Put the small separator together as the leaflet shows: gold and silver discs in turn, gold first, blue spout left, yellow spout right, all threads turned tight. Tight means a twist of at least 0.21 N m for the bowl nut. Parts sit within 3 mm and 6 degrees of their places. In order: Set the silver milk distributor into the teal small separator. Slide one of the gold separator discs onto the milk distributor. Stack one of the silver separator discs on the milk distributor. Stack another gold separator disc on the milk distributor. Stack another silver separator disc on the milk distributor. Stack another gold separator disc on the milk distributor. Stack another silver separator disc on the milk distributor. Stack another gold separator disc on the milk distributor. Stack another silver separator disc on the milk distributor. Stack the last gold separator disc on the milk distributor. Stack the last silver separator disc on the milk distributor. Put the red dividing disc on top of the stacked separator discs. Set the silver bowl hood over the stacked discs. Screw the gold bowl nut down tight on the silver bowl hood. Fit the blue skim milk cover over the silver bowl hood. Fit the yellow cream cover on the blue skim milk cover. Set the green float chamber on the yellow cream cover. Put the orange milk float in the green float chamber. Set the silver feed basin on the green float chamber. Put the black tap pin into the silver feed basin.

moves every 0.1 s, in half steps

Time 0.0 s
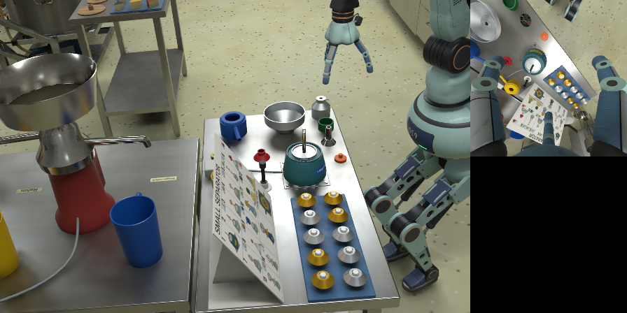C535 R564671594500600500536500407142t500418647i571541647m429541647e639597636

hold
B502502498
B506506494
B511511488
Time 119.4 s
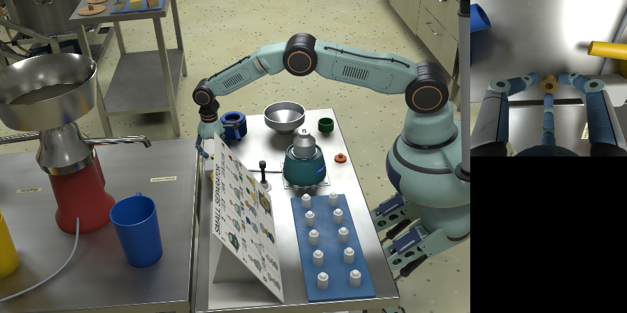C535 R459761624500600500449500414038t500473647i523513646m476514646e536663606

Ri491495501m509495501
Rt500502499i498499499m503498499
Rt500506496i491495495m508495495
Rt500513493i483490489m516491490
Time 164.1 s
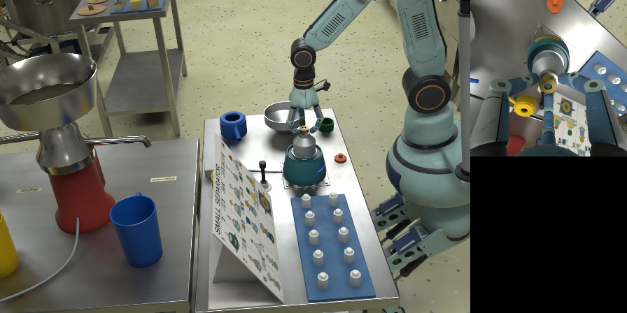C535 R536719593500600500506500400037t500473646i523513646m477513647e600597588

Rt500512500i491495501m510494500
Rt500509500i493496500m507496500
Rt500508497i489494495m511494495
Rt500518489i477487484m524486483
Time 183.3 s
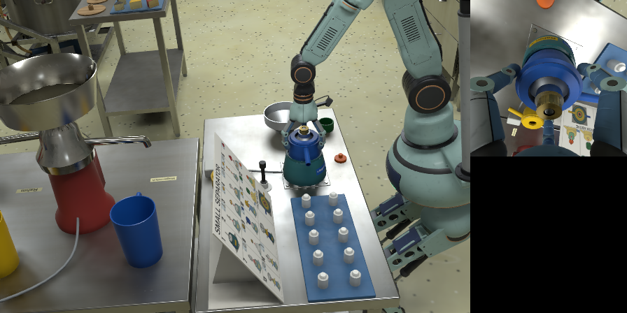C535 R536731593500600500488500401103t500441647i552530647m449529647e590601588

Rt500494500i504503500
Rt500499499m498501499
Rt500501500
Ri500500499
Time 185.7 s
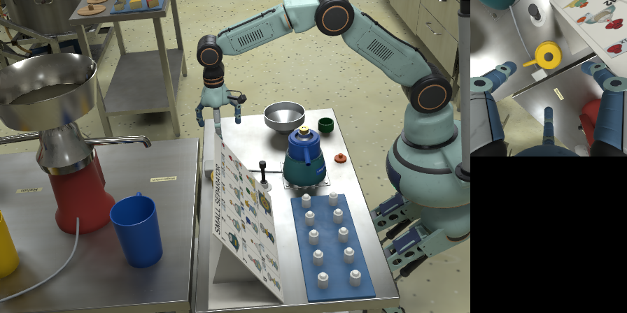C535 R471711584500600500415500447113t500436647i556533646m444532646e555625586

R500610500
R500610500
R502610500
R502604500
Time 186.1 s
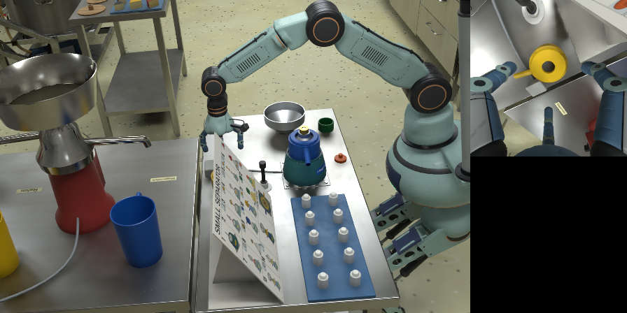C535 R471734584500600500415500447113t500436647i556533646m444532646e549632586

R500586500
R500560500
R500532500
hold
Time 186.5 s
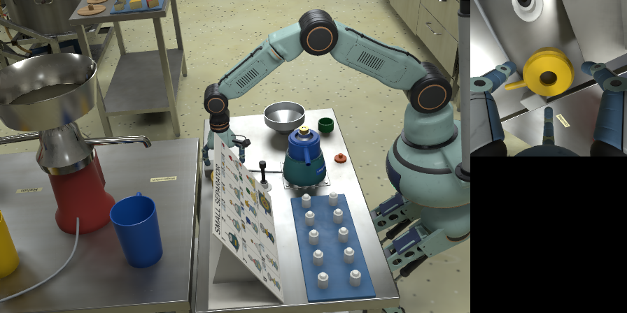C535 R471746584500600500415500447113t500436647i556533646m444532646e545638586

hold
hold
R500500500
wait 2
R500522502
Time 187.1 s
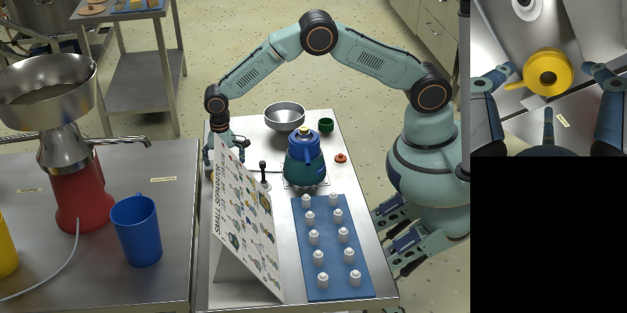C535 R471746584500600500415500447113t500436647i556533646m444532646e545638586

R500544502
R502550500
R502540500
R500522500
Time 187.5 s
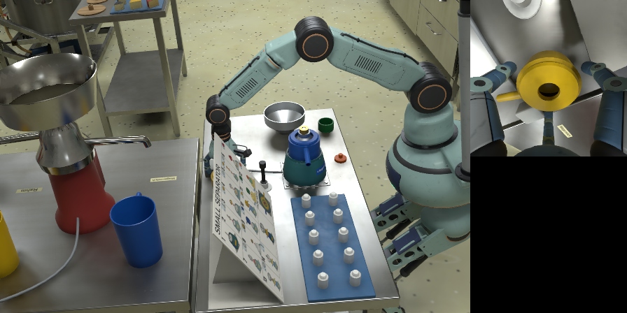C535 R471756584500600500415500447113t500436647i556533646m444532646e542643586

R500508500
hold
hold
Rt500505500i494497500m506497500
Rt500511500i489494500m511494500
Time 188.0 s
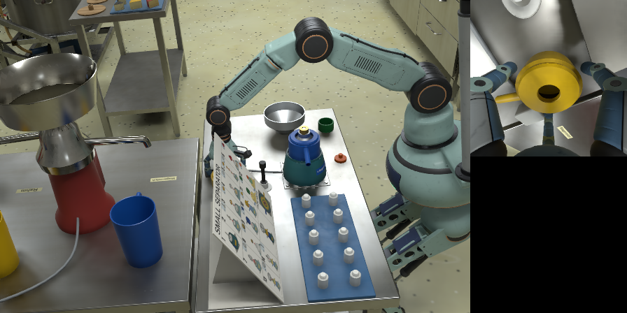C535 R471756584500600500415500447108t500438647i554531646m446531646e542643586

Rt500511500
Rt500508500i495497500m505497500
Rt500498500i494497500m506497500
Rt500507500i483490499m518490499
Rt500516499i472483496m529483496
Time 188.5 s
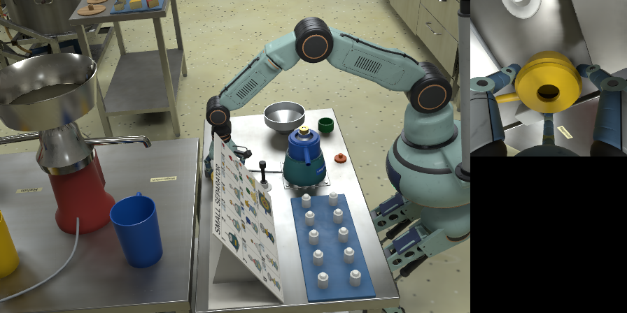C535 R471756584500600500415500447096t500443647i548527646m452527646e542643586

Rt500521498i470483494m530483494
R500496500i470485494
R500478500t500522498m529485494
R500454500
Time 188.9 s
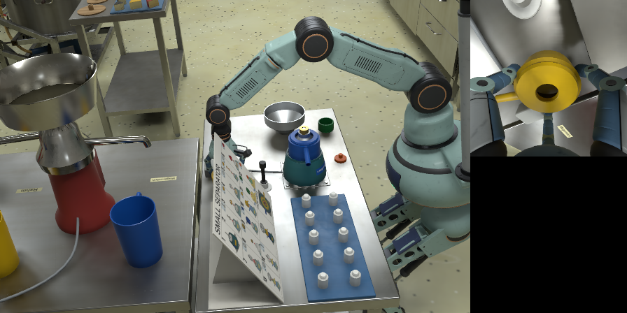C535 R471754584500600500415500447094t500443647i547526646m453526646e543642586

R500426500t500521498
R500404500
R500394500
R500392500
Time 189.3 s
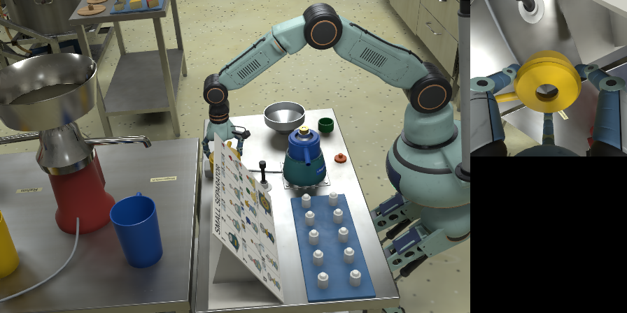C535 R471735584500600500415500447094t500443647i547526646m453526646e549633586

R498394500
R498394500
R500396500
R502400500
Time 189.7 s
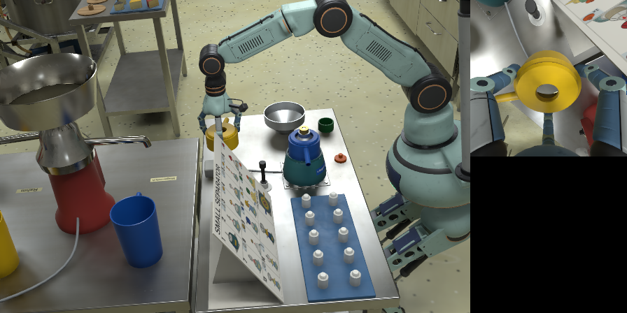C535 R471712584500600500415500447094t500443647i547526646m453526646e555625586

R508420501
R519444503m528483494
R550474508500498500500
R579498511500496500500
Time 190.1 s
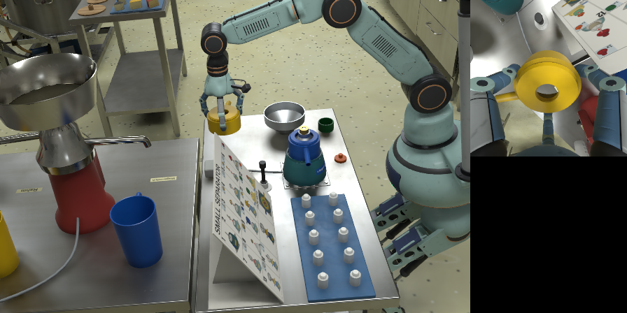C535 R476699585500600500415499447094t500443647i547526646m453526646e562618587

R599508512500496498500
R604510514500494498500
R606510515502492498500
R606510515502492500500
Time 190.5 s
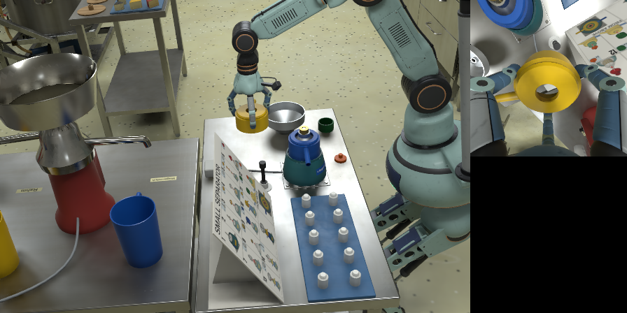C535 R498701588500600500418500443094t500443647i547526646m453525646e579606587

R605512513500494500500
R604512514500494498500
R604510514500494498500i472484494
R602512514500494498500
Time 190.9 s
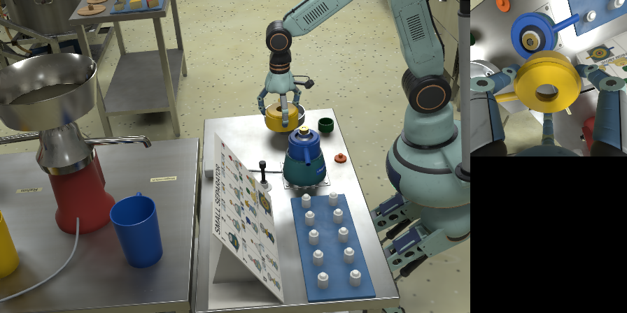C535 R521704591499600500421499439094t500443647i547526646m453525646e597598588

R587526512
R566538509502496498500
R535540504
R512534500500498498500
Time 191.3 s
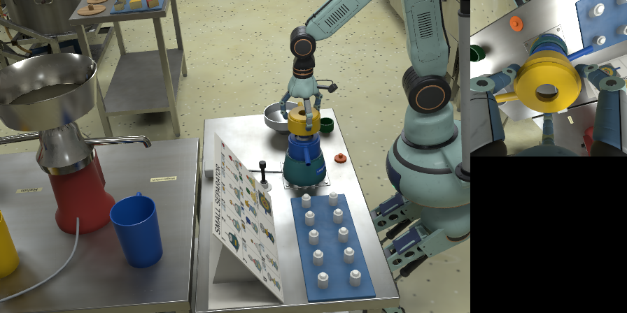C535 R536711593499600500423500437094t500443647i547526646m453525646e605596587

R502520500
hold
hold
hold
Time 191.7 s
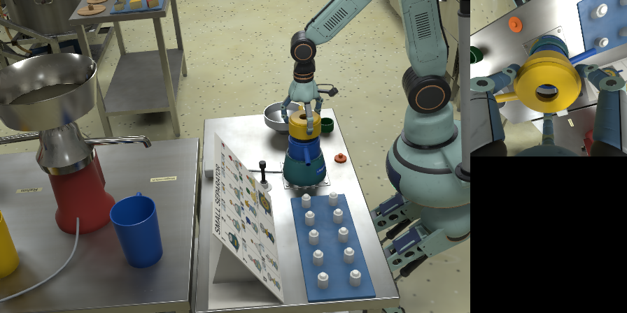C535 R536714593500600500423500436094t500443647i547526646m453525646e604596587

hold
R498502498500498500500
R496506499
R496516499500498500500
R498524498500498500500
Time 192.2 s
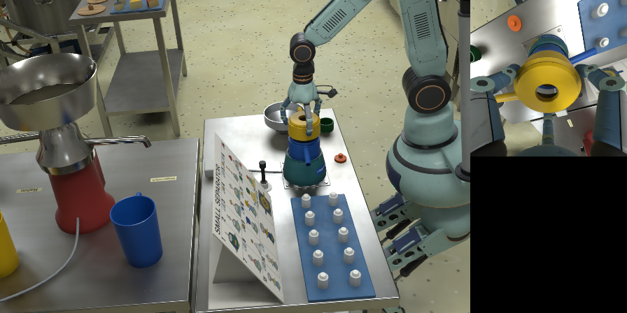C535 R536715593500600500424500435094t500443647i547526646m453525646e602597588

R500526498500498500500
R500522500
R500514500
hold
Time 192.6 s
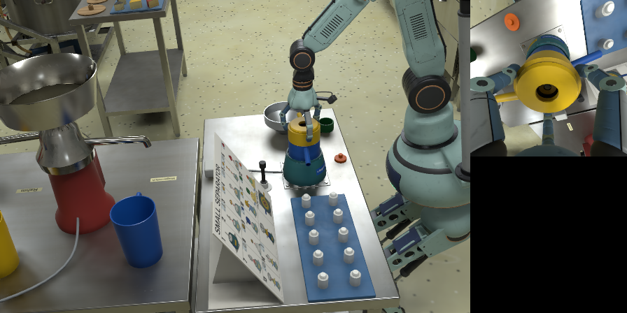C535 R536720592500600500424500435094t500443647i547526646m453525646e599598588

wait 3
Rt500511500i486492499m515491499
Rt500501500i500500501m500500501
Rt500498500i502501500m498501500
Rt500496500i503502500m497502500
Rt500491500i508505500m492505500
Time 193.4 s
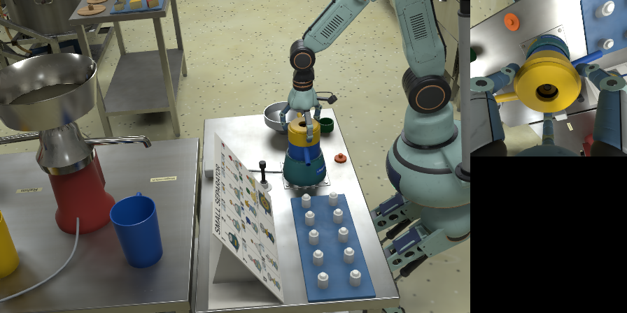C535 R536720592500600500424500435099t500440647i550527647m450527647e599598588

Ri508505500m492506500
Rt500497500i505504500m495504500
hold
hold
Rt500501500
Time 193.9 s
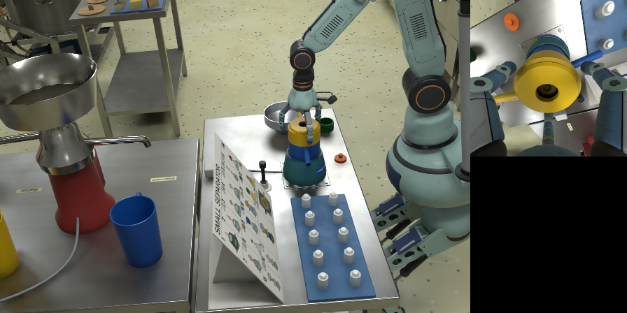C535 R536720592500600500424500435114t500435647i556532647m444532647e599598588

R500488500
R500470500
R503448506500498500500
R507426515500494500500
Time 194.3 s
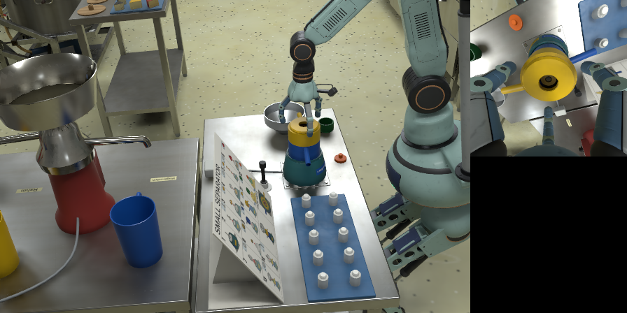C535 R536712593500600500425500434113t500435647i556532647m444532647e603596587

R514432534500490500500
R523462557500488500500
R530496574500486498500
R534520584502484498500
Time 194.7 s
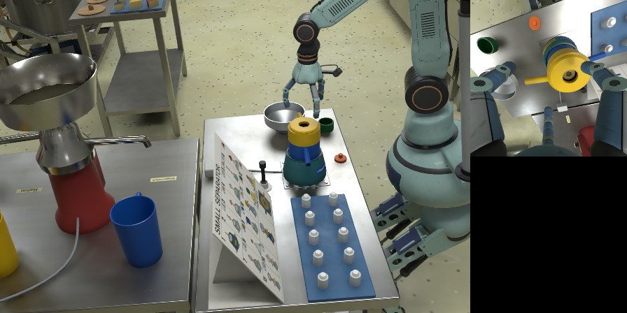C535 R541705606500600499432499427113t500435647i556532647m444532647e611595586

R537532589502482500500
R539536589502482500500
R537538589502480500500
R537538589502478500500
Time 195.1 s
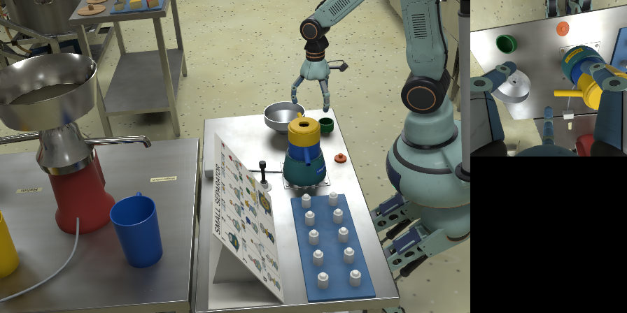C535 R549713626500600499443499418113t500435647i556532647m444532647e606596588

R537538591502478500500
R539538591502480500500
R536544587502480500500
R534552584502480500500
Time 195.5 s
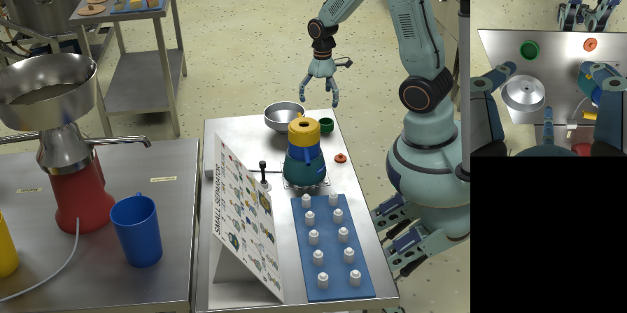C535 R557722645499600499457499410113t500435647i556532647m444532647e598598596

R530564572502480500500
R526578561502482500500
R520588545502484498500
R513590528504488499500
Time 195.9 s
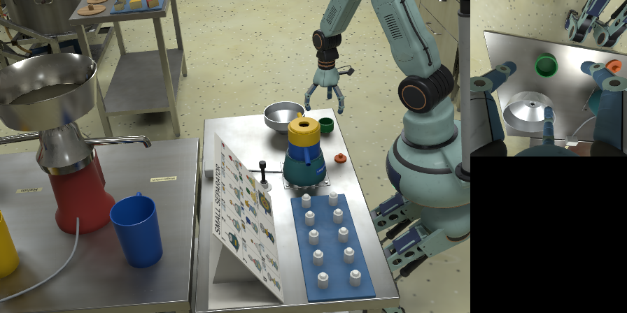C535 R562739657500600499469499405113t500435647i556532647m444532647e588605611

R506578513504492499500
R503554504502496500500
R500530500
hold
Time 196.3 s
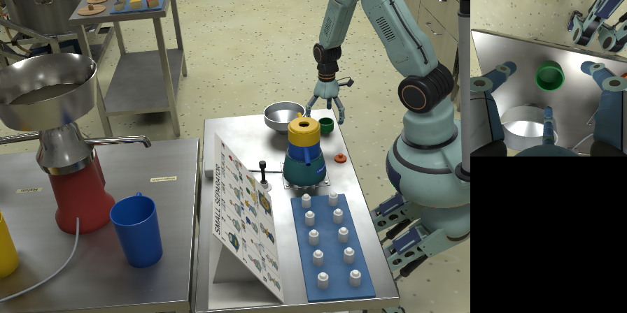C535 R562749658500600500471500404113t500435647i556532647m444532647e582610619

hold
hold
R500500500500498500500
hold
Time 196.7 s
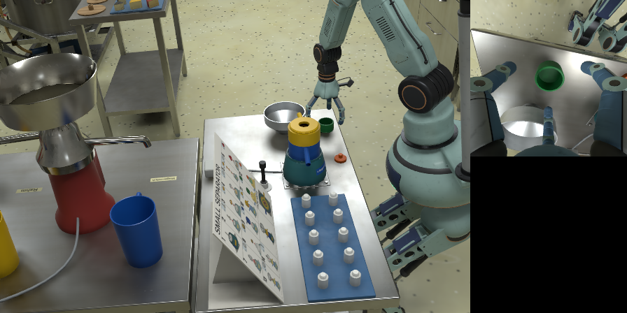C535 R562749658500600500472500404113t500435647i556532647m444532647e582611619

hold
R498520498t500506500i495498500m504498500
R497538496t500512500i490495500m510495500
R498540498i490495500
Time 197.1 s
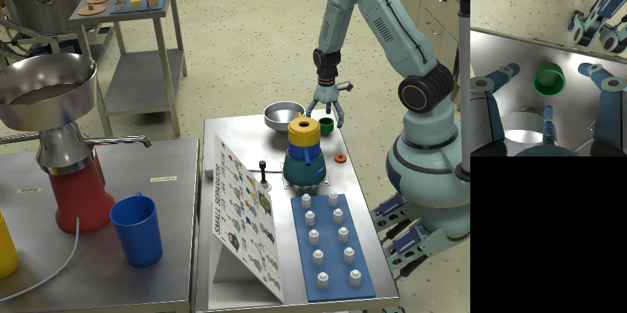C535 R562754657500600500472500404099t500443647i550529647m449529647e580613622

R500532498t500508500i490494500m510495500
R500518500t500504500i490494500m510495500
Rt500503500i491494500m510494500
Rt500505500i496498500m504498500
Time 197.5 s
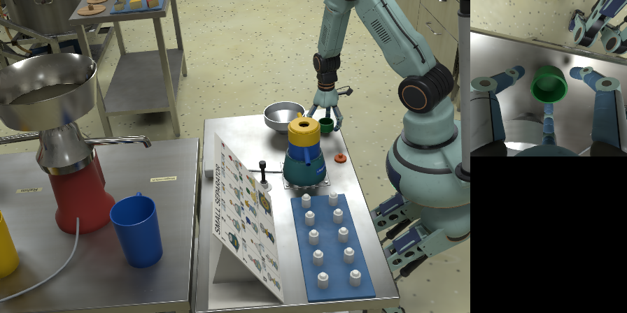C535 R562757657500600500472500404079t500449647i539523647m460523647e577616624

Rt500507500i496498500m504497500
Rt500504500
Rt500505500
Ri496497499m505498499
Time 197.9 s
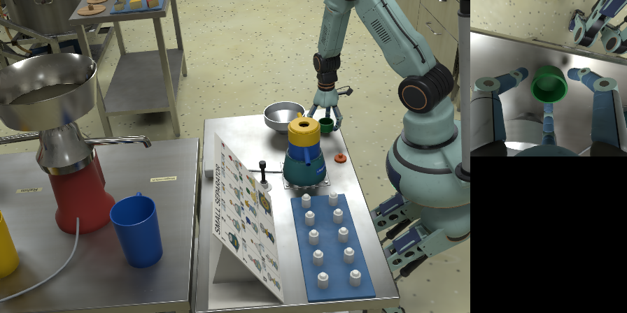C535 R562757657500600500472500404071t500455647i537521647m463521647e577616624

Rt500505500i496497500m505498500
Rt500512500i490494500m510494500
Rt500510500i494497500m502498500
Rt500508498i491495497m509494497
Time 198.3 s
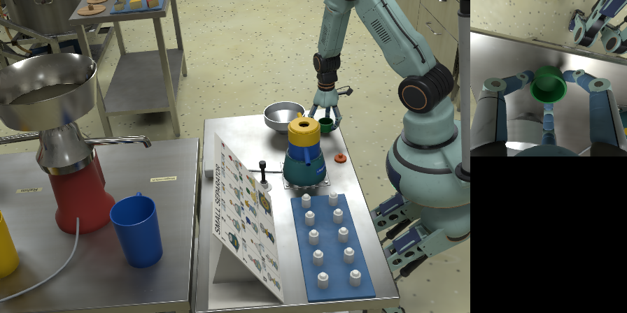C535 R562757657500600500472500404054t500465647i530517647m469518647e577616624

Rt500512496i483491494m517490494
R500496500t500516494i479487491m523487491
R500478500500502500500i480488492
R500456498m521489492
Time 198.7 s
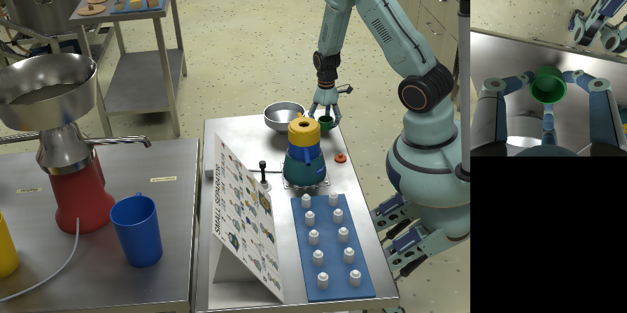C535 R562754657500600500471500404050t500466646i529516646m471516646e578614623

R499428494500502500500
R496408487500504500500
R490402475500506500500
R484406464500506500500
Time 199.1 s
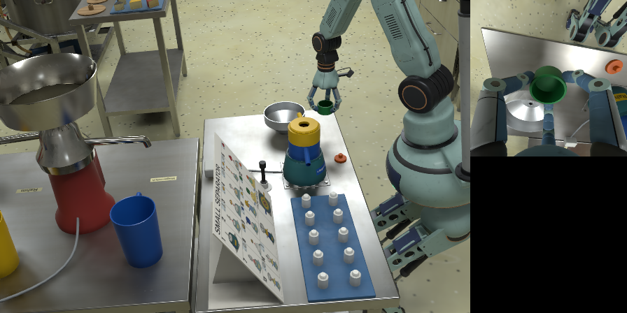C535 R560734653500600501468501405050t500466646i529516646m472516646e588604610

R480416451498506498500
R474424437498506498500
R468434428500506500500
R467446420500508500500
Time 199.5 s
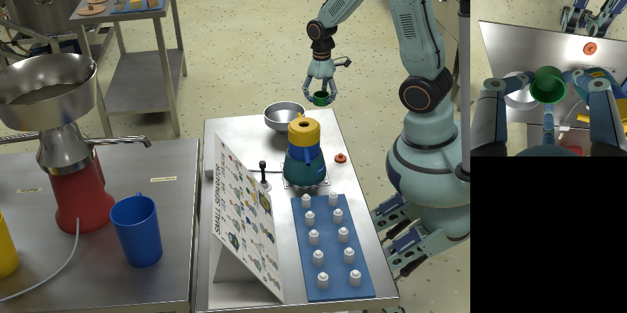C535 R555718639500600501464501407050t500466646i529516646m472516646e599598595

R466452414498508500500
R464456413498506500500
R461458411498506500500
R461458411496508501500
